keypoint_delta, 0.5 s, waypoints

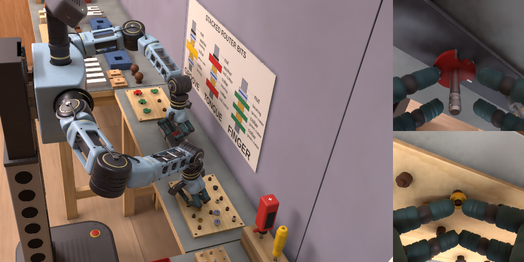R 78 1025 1073, 13 99 12, -68 0 74, 6, tips 19 -11 109, 19 11 109, -19 7 108, -19 -7 108. L 3 983 1378, -2 100 -10, 84 -4 -53, 33, tips 19 24 109, 19 -25 109, -19 -23 109, -19 23 109. Base. Camera 1044, 5 57 82, 100 -9 0

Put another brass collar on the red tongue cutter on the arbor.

R499488504497499505504499497t500503498i500493495m500496497r500504497 L500476500496501503503500498t500500500i500500500m500499501r500501501
